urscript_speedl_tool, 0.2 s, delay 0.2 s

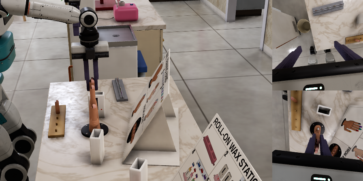R -169 620 1386, 0 100 0, 99 0 13, 16. L -273 526 1820, 0 100 0, 9 0 -100, 128. Base. Camera 802, -1 42 91, 100 1 0

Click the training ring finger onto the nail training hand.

speedl(in_tool([0.001, -0.001, 0.032, 0.00, 0.00, 0.00]), a=5) # right
rq_move(254) # right
speedl(in_tool([0.000, 0.000, 0.000, 0.00, 0.00, 0.00]), a=5) # left
rq_move(0) # left
set_base([0.000, 0.000, 0.00])
